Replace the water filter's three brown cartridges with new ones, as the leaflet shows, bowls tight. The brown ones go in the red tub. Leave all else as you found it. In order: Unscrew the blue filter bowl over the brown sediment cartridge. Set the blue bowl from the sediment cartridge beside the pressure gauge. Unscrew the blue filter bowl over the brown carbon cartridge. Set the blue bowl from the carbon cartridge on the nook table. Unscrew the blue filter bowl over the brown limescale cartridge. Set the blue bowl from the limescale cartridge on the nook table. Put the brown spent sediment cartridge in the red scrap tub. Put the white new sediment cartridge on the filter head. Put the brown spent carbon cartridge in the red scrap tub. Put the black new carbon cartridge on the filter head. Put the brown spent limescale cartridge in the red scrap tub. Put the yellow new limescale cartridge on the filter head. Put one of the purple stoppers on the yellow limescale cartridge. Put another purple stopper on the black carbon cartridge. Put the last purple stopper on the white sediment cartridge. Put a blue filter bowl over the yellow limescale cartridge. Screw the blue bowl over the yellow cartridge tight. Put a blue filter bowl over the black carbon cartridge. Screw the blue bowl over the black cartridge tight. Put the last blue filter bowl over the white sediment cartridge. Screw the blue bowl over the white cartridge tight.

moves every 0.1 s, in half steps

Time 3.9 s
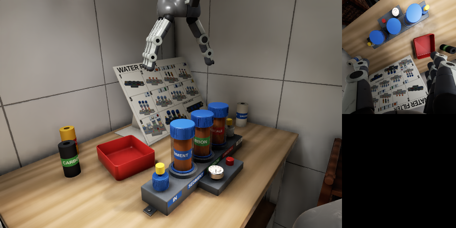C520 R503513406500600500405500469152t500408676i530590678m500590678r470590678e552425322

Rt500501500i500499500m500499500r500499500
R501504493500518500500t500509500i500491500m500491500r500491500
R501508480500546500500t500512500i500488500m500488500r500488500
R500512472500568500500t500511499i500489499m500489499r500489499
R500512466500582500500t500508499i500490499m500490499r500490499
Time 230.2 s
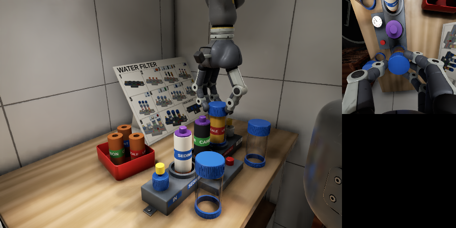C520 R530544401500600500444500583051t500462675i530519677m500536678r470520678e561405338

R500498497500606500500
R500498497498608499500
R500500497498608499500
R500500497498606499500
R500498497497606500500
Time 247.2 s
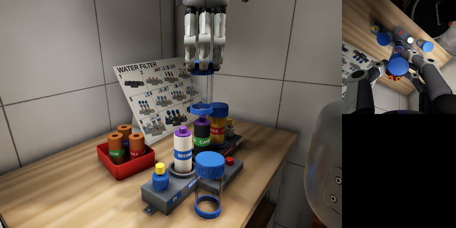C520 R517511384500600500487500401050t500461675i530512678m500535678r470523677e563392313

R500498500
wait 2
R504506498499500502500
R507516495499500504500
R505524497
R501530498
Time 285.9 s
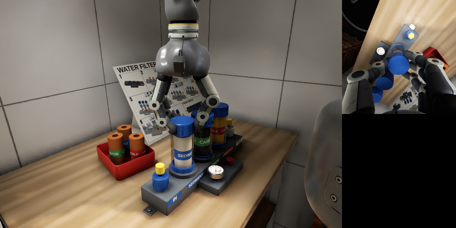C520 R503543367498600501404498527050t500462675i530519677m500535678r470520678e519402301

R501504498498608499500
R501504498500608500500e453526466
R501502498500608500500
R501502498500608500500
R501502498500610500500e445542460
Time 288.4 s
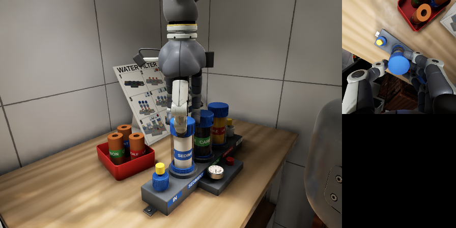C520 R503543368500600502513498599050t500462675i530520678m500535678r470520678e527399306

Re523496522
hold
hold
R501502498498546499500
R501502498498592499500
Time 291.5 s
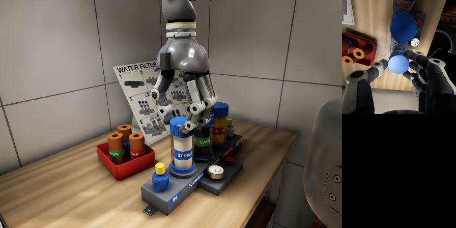C520 R503541367500600499583499444056t500458675i530524678m500538678r470523678e511407295

R500472500500440503500t500491500i500518500m500509500r500518500
R500484500502410501500t500492500i500521500m500506500r500519500
R500494500500396500500t500497500i500515500m500502500r500514500
R500498500500394500500t500502500i500506500m500498500
R500498500500394500500t500504500
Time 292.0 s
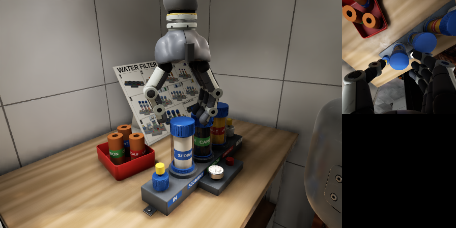C520 R503538367500600500595500530067t500453675i530543678m500543678r470541678e523400300

R500500500500394500500
R500500500500394500500
R500500500500394500500i500499500
R500500500500394500500
R502500501500394500500
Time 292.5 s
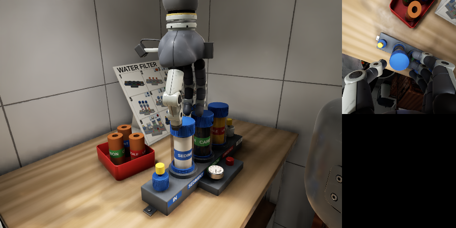C520 R503538367500600501522499597064t500455675i530542678m500542678r470542678e531397306

R502500501500394500500
R500500500497394500500
R500500500498394499500
R500500500500394500500
R501498498500394500500e517498511
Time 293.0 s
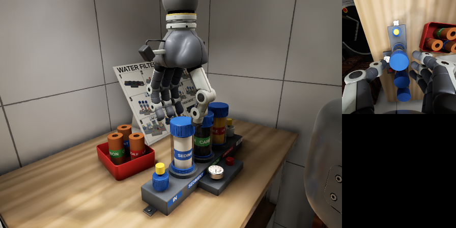C520 R503538367500600500428500569064t500455675i530542678m500542678r470542678e538396311

R501498498500394500500
R500500500499394502500
R500502500499394502500
R502500501500394500500
R500500500500394500500
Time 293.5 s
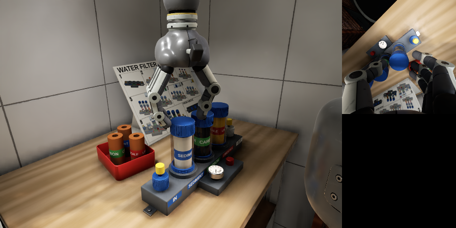C520 R503538367500600500404500473064t500455675i530542678m500542678r470542678e543396315

R500500500500394500500
R500500500500394500500
R500502500500394500500e511502512
R500508500500400500500
R500516500500422500500
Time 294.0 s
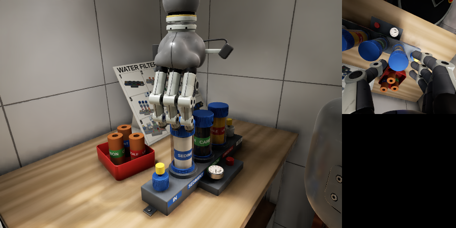C520 R503540367500600500469500405064t500455675i530542678m500542678r470542678e547396319

R502520501500446500500t500504500i500496500m500496500r500496500
R500518500500470500500t500505500i500495500m500495500r500495500
R498512499500488500500i500495500m500495500r500495500
R500504500t500505500i500495500m500495500r500495500
Rt500499500i500495500m500495500r500495500
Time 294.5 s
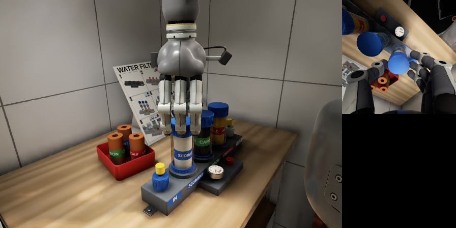C520 R503543367500600500489500401055t500459676i530536678m500537678r470536678e547398322

Ri500495500m500499500r500495500
Ri500495500r500495500
Ri500495500r500495500
Ri500495500r500495500
Ri500495500r500495500
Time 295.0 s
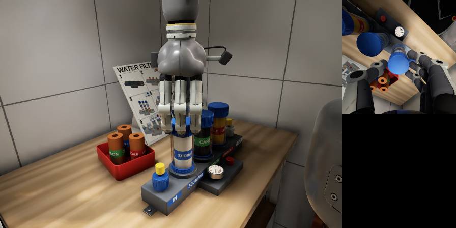C520 R503543367500600500489500401056t500458676i530529678m500537678r470528678e547398322

Ri500495500r500495500
Ri500495500r500495500
Ri500495500r500495500
R500500500500504500500i500495500r500495500
R500500500500526500500i500495500r500495500
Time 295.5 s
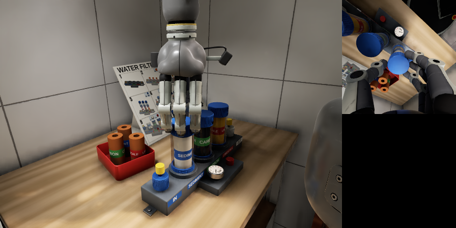C520 R503543367500600500484500401056t500458676i530522678m500537678r470522678e547398322

R500500500500554500500i500499500r500499500
R500500500500582500500t500512498i500495498m500493499r500494498
R500500503500600500500t500524494i500489495m500487497r500488495
R500500503500606500500t500533489i500484493m500482495r500482493
R500500500500608500500t500531490
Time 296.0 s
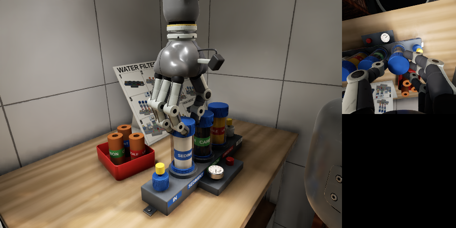C520 R503543367500600499415499448051t500462675i530519677m500535678r470521678e543398319

R500500500501608498500t500531490i500483494m500481495r500481493
R500498500501606498500e472500477
R500498500500606500500t500531490i500484495
R503500500500608500500i500485495
R503500500500608500500
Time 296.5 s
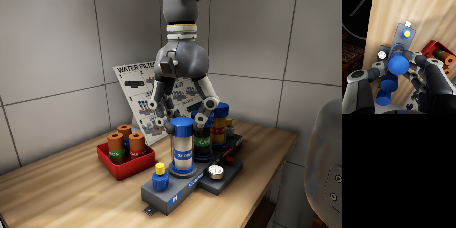C520 R503543367499600500412499547050t500462675i530518677m500535678r470521678e537398314

R503500500498606499500
R501500498498606499500
R501500498500608497500e469504475
R503500497500608497500
R503500497500606500500
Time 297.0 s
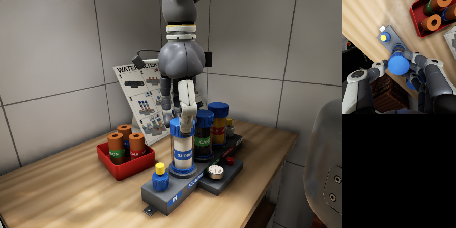C520 R503543368500600500496500600050t500462675i530518677m500535678r470521678e529399309

R503500497500606500500
R503500497498606499500
R501500496498606499500e464512475
R501500496498608499500
R501500496500608500500
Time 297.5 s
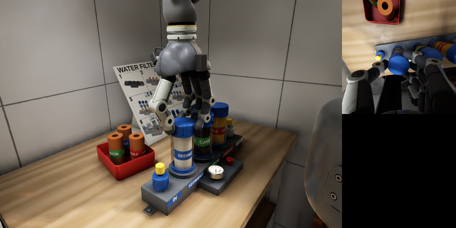C520 R503544368500600500584500554050t500462675i530518677m500535678r470521678e520402303

R500500497500606500500
R500500497499606502500
R500500497499608502500e456526469
R500500497498608499500
R498500496500598500500t500524493i500489496m500485497r500486495
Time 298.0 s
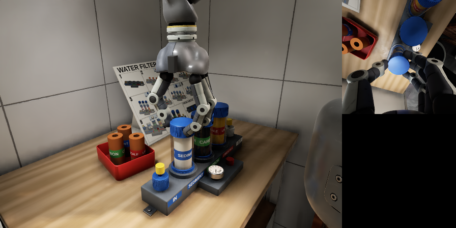C520 R503544368501600500590499456050t500462675i530518678m500535678r470521678e509408294

R498498499499562502500t500508499i500496499m500495500r500495499
R498498499499524502500t500499500i500501500m500501500r500501500
R498500499500506500500t500498500i500502500m500502500r500502500
R498498499500498500500t500497500i500503500m500503500r500503500
R498484499500486500500t500496500i500504500m500504500r500504500
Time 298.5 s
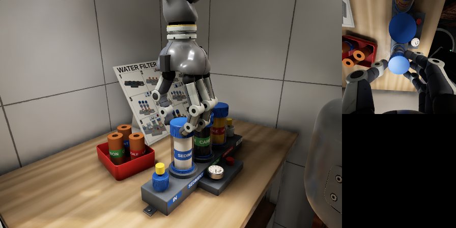C520 R503543368500600500580500440057t500459675i530522678m500539678r470524679e505411292

R500472497500472500500t500491500i500518499m500509499r500517499
R501474498500440500500t500494500i500521499m500507499r500519499
R501486498500408500500t500498501i500519500m500503500r500514500
R502494501500394500500t500503500i500508500m500497500r500506500
R500498500500392500500i500501500
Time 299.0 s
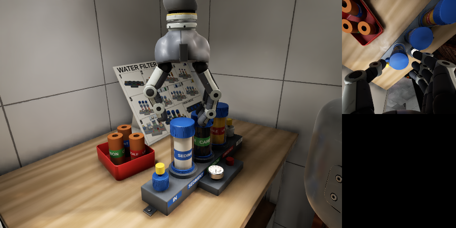C520 R503538367500600500599500510066t500454676i530543678m500544678r470542678e516403295

R500500500500394500500t500502500
R500500500500394500500
R500498500498394499500
R500498500498394499500
R500500500499394502500
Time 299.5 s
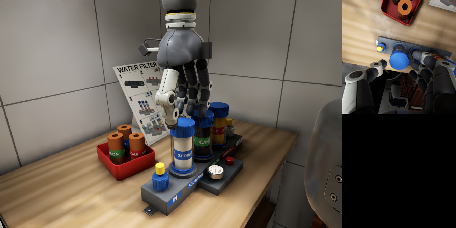C520 R503538367500600500542500591063t500455676i530543678m500542678r470542678e526398302

R501500498499394502500
R503500500500396500500
R500500500500396500500e518496515
R500500500500394500500
R500500500500394500500
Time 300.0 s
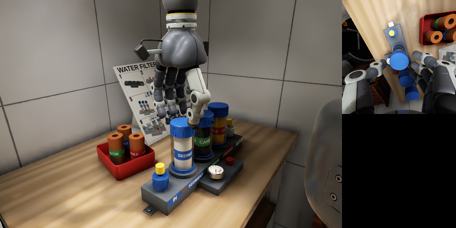C520 R503538367500600500444500583063t500455676i530543678m500542678r470542678e534396308

R502500501500394500500
R500500500500394500500
R500500500500394500500
R500498500500394500500
R500500500500394500500
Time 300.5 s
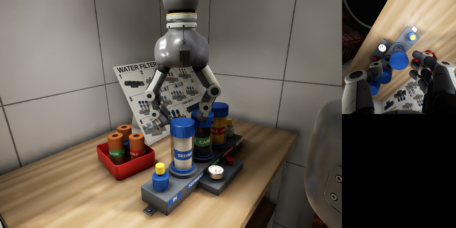C520 R503538367500600500400500494063t500455676i530543678m500542678r470542678e540396312

R500500500498394499500e513500513
R502500501498394499500
R500500500500394500500
R501504498499394502500
R500508500500398500500
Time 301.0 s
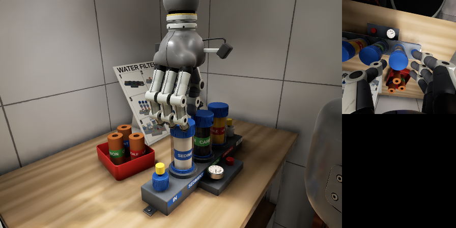C520 R503539367500600500454500411063t500455676i530543678m500542678r470542678e545396317

R499518502500420500500
R500524500500446500500t500504500i500496500m500496500r500496500
R501520498500470500500t500505500i500495500m500495500r500495500
R501512498500488500500r500495500
R500504500t500505500i500496500m500495500r500495500
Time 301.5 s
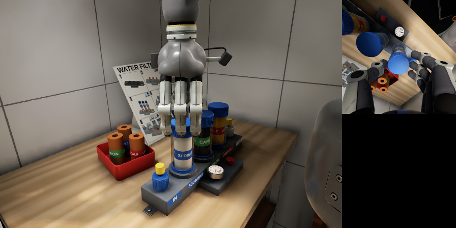C520 R503543367500600500489500401056t500459676i530538678m500538678r470538678e546398321

Rt500499500i500496500m500495500r500495500
Rt500499500i500496500m500501500r500495500
Ri500496500m500501500r500495500
Ri500496500r500495500
Ri500496500r500495500
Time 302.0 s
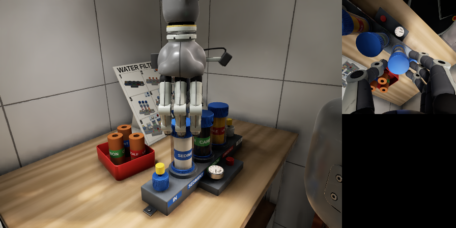C520 R503543367500600500489500401057t500458676i530533678m500538678r470530678e546398321

Ri500496500r500495500
Ri500496500r500495500
Ri500496500r500495500
Ri500496500r500495500
R500500500500504500500i500496500r500495500
